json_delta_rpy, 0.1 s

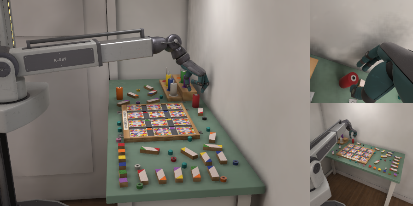R 745 344 86, -1 0 -100, 100 -5 -1, 41, tips 15 20 122, 24 76 123, 6 76 123, -8 32 78, -18 32 70. Base. Camera 814 -1173 557, -16 93 -34, 99 17 0

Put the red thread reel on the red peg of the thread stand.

{"arm": {"position": {"x": -0.1, "y": 0.0, "z": -7.8}}}
